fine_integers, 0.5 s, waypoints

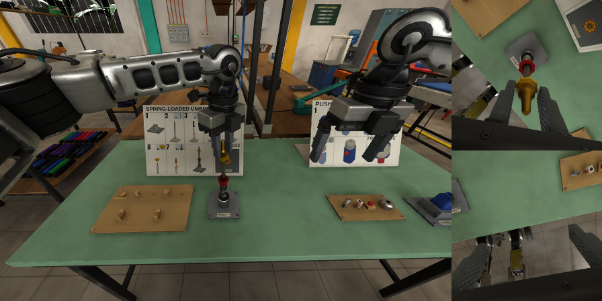R 393 -261 289, 0 0 -100, 0 -100 0, 110. L 472 0 248, -1 1 -100, 69 -73 -1, 31. Base. Camera 127 -2 502, 80 -1 -59, -2 -100 0
39314,-26077,28876,-31414,0,-7,11000,47225,-6,24787,-29140,-11552,49,3095,0,0,0

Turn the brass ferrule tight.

39410,-26074,28882,-31418,-6,-11,11000,47163,-29,24829,-21581,-22771,51,3094,-21,3,-3
